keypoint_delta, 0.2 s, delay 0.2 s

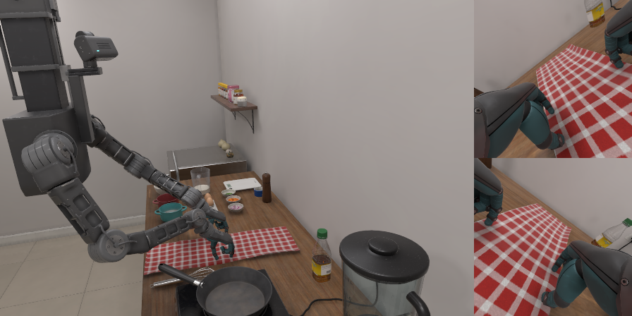R -99 803 1218, 1 100 0, 98 -1 18, 28, tips 15 17 124, 15 77 125, 7 43 74, -10 40 66. L -129 804 1397, 2 100 0, -98 2 -18, 28, tips 15 -17 124, 15 -76 126, 6 -43 74, -10 -41 66. Base. Camera 827, -2 30 95, 100 5 0

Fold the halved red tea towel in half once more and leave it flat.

R499507500505501501496501499t500500500m500500500r500500500 L500508500496500499504500501t500499500i500499499m500500500r500500500 B500500500
